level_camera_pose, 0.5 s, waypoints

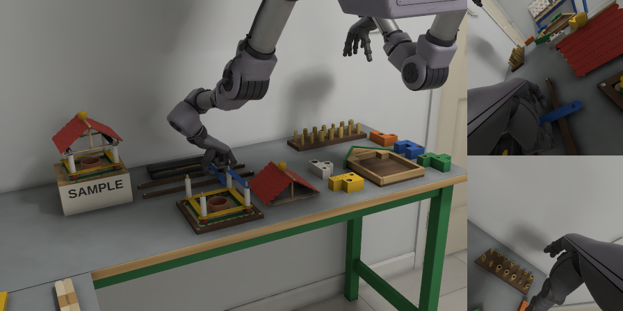R 394 311 1614, 0 100 0, -39 0 92, 96, tips 15 -12 123, 26 105 124, 5 106 125, -16 106 122, -40 102 103. L -76 614 1385, -3 100 -1, -86 -4 -51, 14, tips 15 -26 109, 23 -66 109, 5 -43 74, -11 -40 66, -27 -37 59. Base. Camera 628, -2 37 93, 100 5 0
R598578653500600500461500592096t500500500i500500500m500500500r500500500l500500500 L481654596497600499414496449014t500500500i500500500m500500500r500500500l500500500 B500500500

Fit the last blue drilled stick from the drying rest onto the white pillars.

L481655596497600499414496450013t500498500i500501500r500500499
